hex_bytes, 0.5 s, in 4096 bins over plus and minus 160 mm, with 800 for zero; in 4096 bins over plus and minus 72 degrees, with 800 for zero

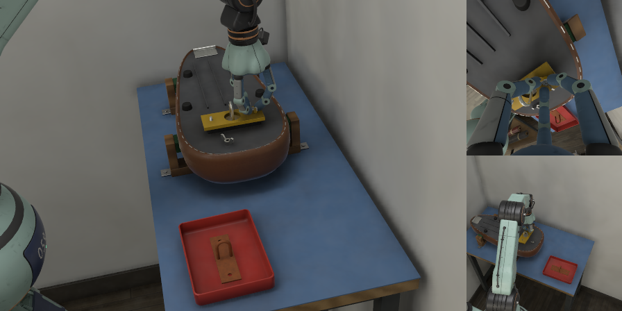R -23 616 1063, 0 100 0, 56 0 -83, 12, tips 0 -14 145, 16 5 146, -10 6 144. Base. Camera 767, -5 57 82, 100 10 0

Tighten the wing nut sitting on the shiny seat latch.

80280A74E7FF7F9791DD08007CD80E82081F8107DD81A816800800800
